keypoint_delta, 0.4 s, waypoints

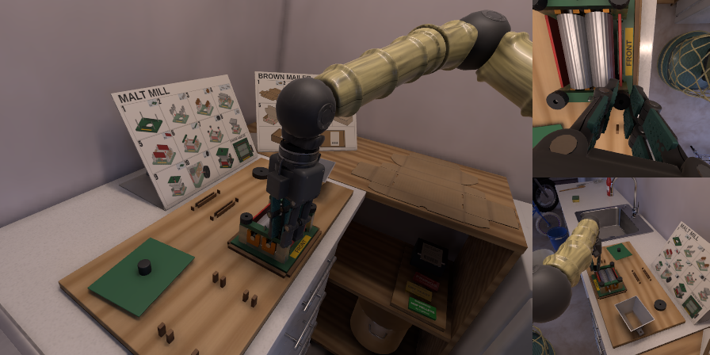R 68 344 410, 0 100 0, 65 0 -76, 20. Base. Camera 1363, 4 50 87, 100 -9 0

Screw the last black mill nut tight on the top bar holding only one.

R499500500528500488470500509 B500500500
